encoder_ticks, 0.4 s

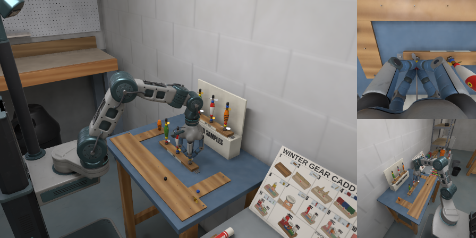R joints 65 -47 24 91 0 64 -63, 523 -276 72, 0 0 -100, 70 72 0, 8, tips 0 -13 158, 13 0 157, 0 14 157, -13 0 158. Torso joints 550. Base. Camera -91 -1057 784, 50 72 -47, 82 -57 1
2790,1509,2324,3089,2045,2781,1326,8,0,-13,158,13,0,157,0,14,157,-13,0,158,550,0,0,2048

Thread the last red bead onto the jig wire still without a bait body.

2788,1511,2318,3084,2045,2791,1326,8,0,-14,158,14,0,157,0,15,157,-14,0,158,550,0,0,2048
